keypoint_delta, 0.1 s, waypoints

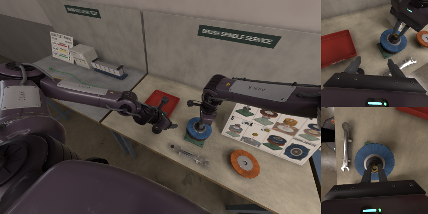R 222 565 354, 0 100 0, 17 0 99, 18. L 50 526 353, 56 74 37, 55 0 -83, 80. Base. Camera 706, 0 77 64, 100 0 0

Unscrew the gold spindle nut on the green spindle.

R500501499509500506493500493 L501500501500501500498502499 B500500501
